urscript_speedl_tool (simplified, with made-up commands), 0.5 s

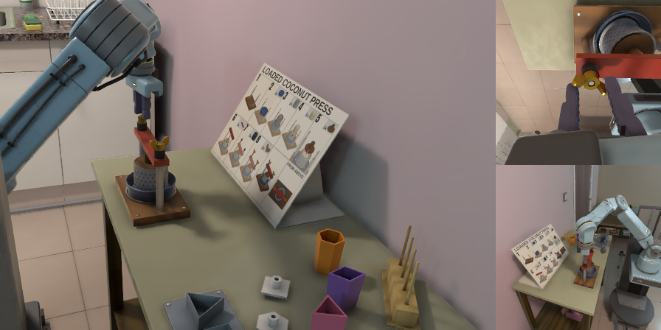R -222 418 1101, -1 100 0, 60 0 -80, 30. Camera 612, 3 44 90, 100 -8 0

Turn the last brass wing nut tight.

speedl(in_tool([0.006, 0.002, 0.000, 0.00, 0.01, 0.70]), a=5)
rq_move(150)
